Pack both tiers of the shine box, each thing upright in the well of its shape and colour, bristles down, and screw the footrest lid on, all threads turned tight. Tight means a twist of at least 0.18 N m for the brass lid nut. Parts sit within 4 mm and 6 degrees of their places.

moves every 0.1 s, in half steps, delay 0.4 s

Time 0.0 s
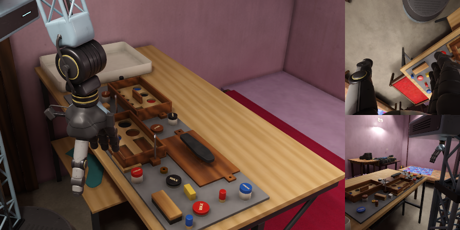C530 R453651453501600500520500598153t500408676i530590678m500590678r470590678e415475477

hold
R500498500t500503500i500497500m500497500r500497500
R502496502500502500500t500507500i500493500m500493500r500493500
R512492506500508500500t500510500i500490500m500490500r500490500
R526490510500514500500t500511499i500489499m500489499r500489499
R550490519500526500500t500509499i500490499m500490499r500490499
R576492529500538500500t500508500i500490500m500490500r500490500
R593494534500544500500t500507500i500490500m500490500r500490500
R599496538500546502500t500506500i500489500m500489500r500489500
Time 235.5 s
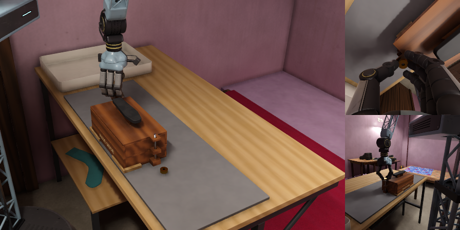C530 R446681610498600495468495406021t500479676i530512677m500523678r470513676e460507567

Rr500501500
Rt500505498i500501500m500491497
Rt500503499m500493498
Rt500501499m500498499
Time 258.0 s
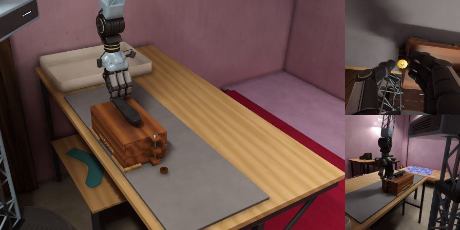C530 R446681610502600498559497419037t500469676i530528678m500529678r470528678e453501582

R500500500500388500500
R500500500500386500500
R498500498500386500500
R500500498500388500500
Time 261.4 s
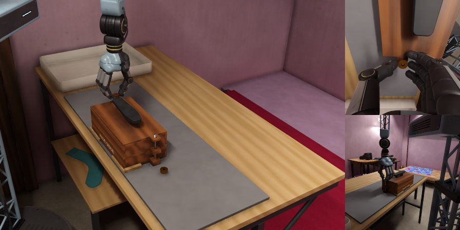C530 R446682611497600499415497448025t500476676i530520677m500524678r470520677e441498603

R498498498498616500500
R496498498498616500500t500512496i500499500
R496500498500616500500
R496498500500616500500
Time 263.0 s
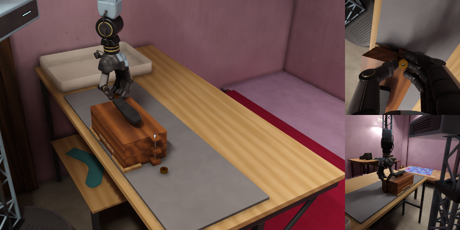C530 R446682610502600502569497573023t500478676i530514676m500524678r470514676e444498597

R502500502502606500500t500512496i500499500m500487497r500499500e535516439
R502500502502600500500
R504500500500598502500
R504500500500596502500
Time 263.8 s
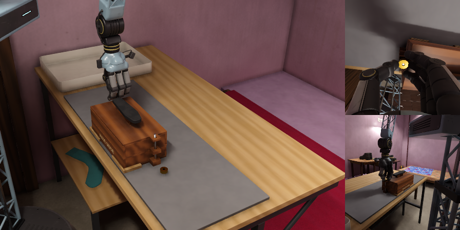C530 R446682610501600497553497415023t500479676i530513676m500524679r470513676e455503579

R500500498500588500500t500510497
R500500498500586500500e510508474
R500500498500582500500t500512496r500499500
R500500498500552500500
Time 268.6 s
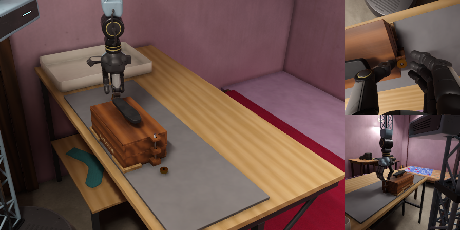C530 R446682610499600503464497593036t500469676i530528678m500529678r470528678e442497600

R500502502502388500500
R500502500500388500500
R500502502500404500500
R500502502500450500500
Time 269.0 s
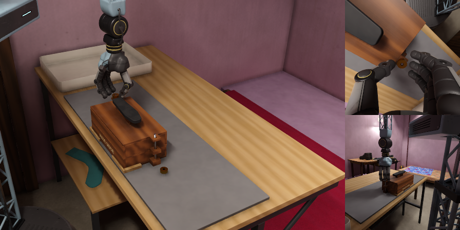C530 R446682610497600501405497532036t500469676i530528678m500529678r470528678e441497602

R502500498500488498500
hold
hold
R500500500
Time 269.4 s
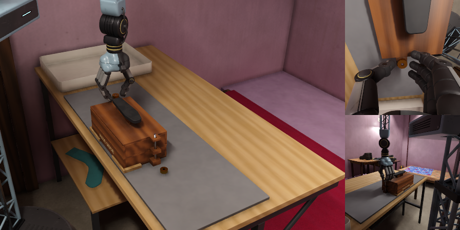C530 R446682611497600499409497460036t500469676i530528678m500529678r470528678e441498603

hold
Rt500503500i500498500m500497500r500498500
Rt500506500i500494500m500494500r500494500
Rt500509500i500491500m500491500r500491500
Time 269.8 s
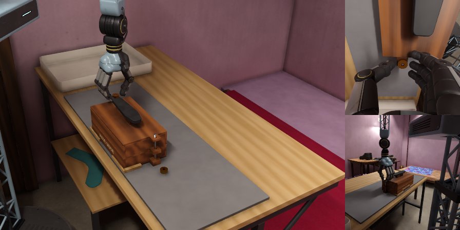C530 R446682611498600499415498448036t500469676i530528678m500529678r470528678e440498604

Rt500501500i500499500m500499500r500499500
Rt500503499i500500499m500498499r500500499
Rt500505497i500500499m500497498r500500499
Rt500508497i500497499m500495498r500497499
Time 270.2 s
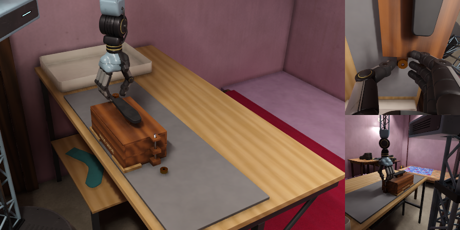C530 R446682611498600499415498448032t500471676i530527678m500526678r470526678e440498604

hold
Ri500497500m500495499r500497500
Rt500506499m500494499
Ri500498500r500498500
Rt500507498m500493498
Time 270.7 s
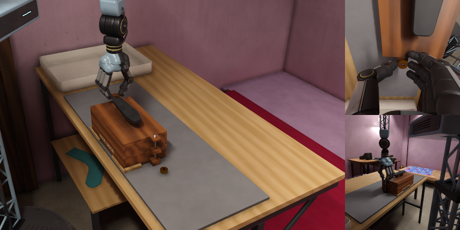C530 R446682611498600499415498448025t500476675i530523677m500524678r470522677e440498604

Ri500498500m500492498r500498500
R498500498t500508498
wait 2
R498498498500548500500t500507498m500493499
R496500498500596500500t500505499i500501500m500494499r500501500
R496500498500614500500t500504499m500495499
R498500496500616500500t500503499i500502500r500502500
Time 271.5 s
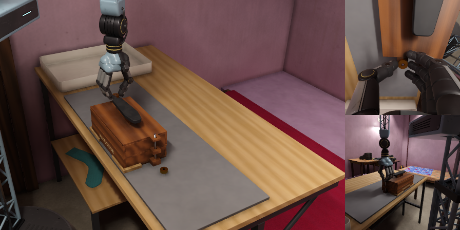C530 R446682611498600499415498448023t500477675i530518677m500524678r470518677e440498604

R498500496500616502500m500497499
R496500498500616502500t500503499
R496500498500616500500t500503499m500498499
R496500498500616500500
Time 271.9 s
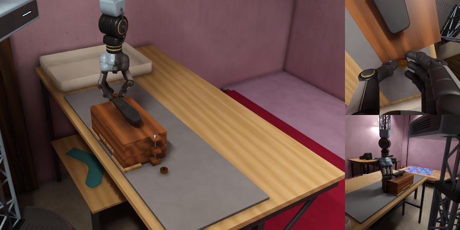C530 R446682611498600500400498502022t500477676i530518677m500522678r470518677e440498603

R496500498500616500500t500503499
R496500498500616500500i500501500r500501500
R496500500500616500500
R500500502500616500500
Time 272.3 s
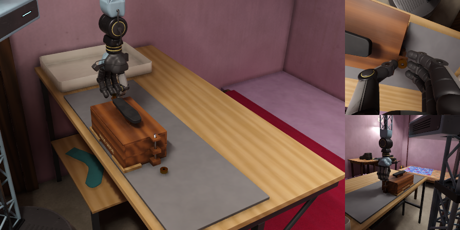C530 R446682610498600502438497578023t500476676i530520677m500522678r470520677e442498601

R500500500500614502500e510502486
R500500500500614502500t500502500
R500500500500614500500e514504480
R498500500500612500500t500501500m500495499e516504474
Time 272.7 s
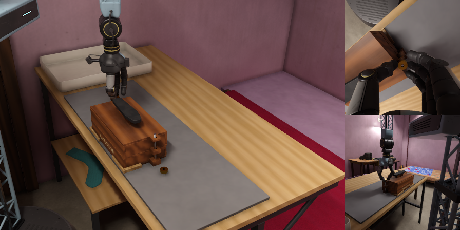C530 R445682610501600503522497598023t500477675i530520677m500523678r470520677e442498600

R500500500500612500500e519506468
R500500500498614500500m500496499e525508460
R500500500500612500500
R500500500500608500500t500502499e533514443
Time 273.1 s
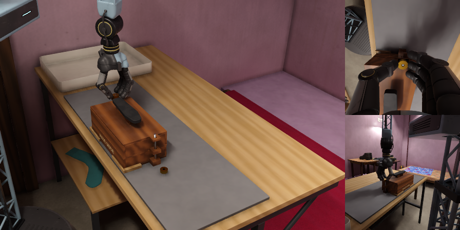C530 R445682610502600501589497545023t500477676i530521677m500524678r470521677e444498598

R500500500500604502500
R498500504500600500500
R500500502500596500500
R502500500500594500500
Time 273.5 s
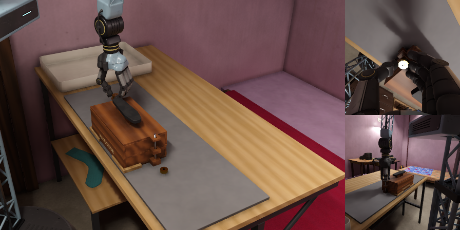C530 R446682610503600499592497461024t500477676i530521677m500524679r470521677e450500588

R500500500500592500500
R500500500500588500500
R502500500500588500500
R502500498500588500500
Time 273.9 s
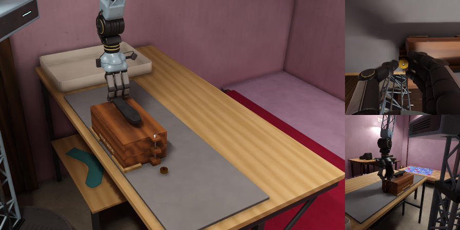C530 R445682610501600497546497411024t500478675i530521677m500525679r470521677e455503580

R502500498500584500500
R502500498500582500500
R500500498500556500500
hold
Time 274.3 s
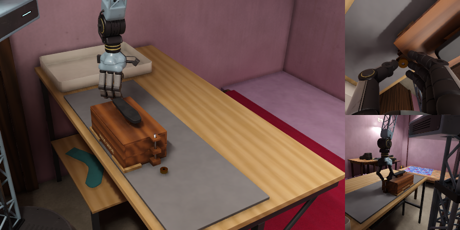C530 R446682610499600497470497405023t500477675i530521677m500524678r470521677e457505574

R500500498500502500500m500498500
hold
Rt500504499
Rt500508498i500498500m500496499r500498500
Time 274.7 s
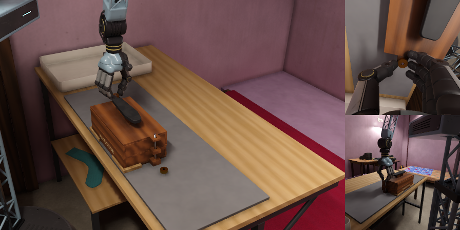C530 R446682610498600498424497436024t500476676i530521677m500523678r470521677e459506571

R500500498500498500500t500513496i500495499m500493498r500495499
R500500498500470500500t500514495i500494499r500494499
R498500498500436500500m500492498
R498500498500418500500t500513495i500497499m500491497r500497499
R498500496500412500500m500490497
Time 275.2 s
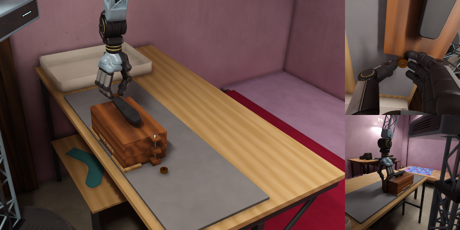C530 R446682610498600498423497437024t500476676i530521677m500523679r470520677e459506570

R498498496500410500500
R500500496500410500500
R500500498502408498500e486490528
R500498498502406498500t500512496
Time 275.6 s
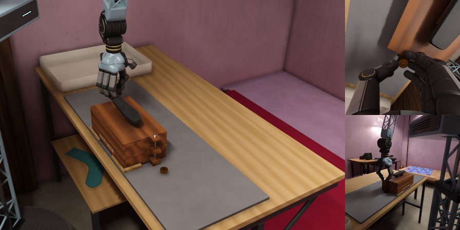C530 R446682611498600498445497416022t500478675i530515676m500523679r470515676e458505572

R500500498500404500500
R502500498500404500500
R502500500500428500500
R502500500500466500500
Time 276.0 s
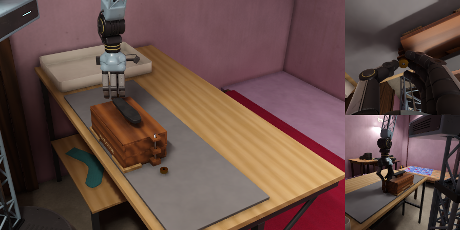C530 R445682610500600498518498402022t500479675i530515676m500524679r470514676e456504577

hold
Ri500499500m500487497r500499500
Rt500510496m500488497
Rt500505498m500494499
